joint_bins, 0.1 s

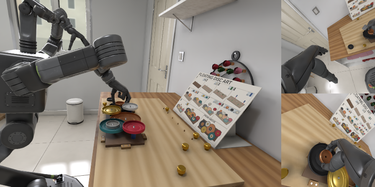R joints 121 30 -111 123 68 -85 113, 452 -103 73, 0 0 -100, 95 -32 0, 49, tips 16 14 124, 24 78 126, 6 78 126, -10 43 56, -22 42 51. L joints 149 65 -74 124 -66 110 -115, 281 250 348, 0 0 -100, -100 0 0, 96, tips 15 12 123, 21 -106 124, 4 -106 125, -13 -107 122, -28 -104 102. Torso joints 218. Base. Camera 158 -883 372, 46 84 -27, 89 -46 7

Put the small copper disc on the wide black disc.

127 128 128 128 127 128 129 93 128 128 128 128 128 128 128 128 128 128 128 128 128 128 128 128 128 128 128 128 128 128 255 128 128 128 128 128 128 128 128 128 128 128 128 128 128 128 128 128 128 128
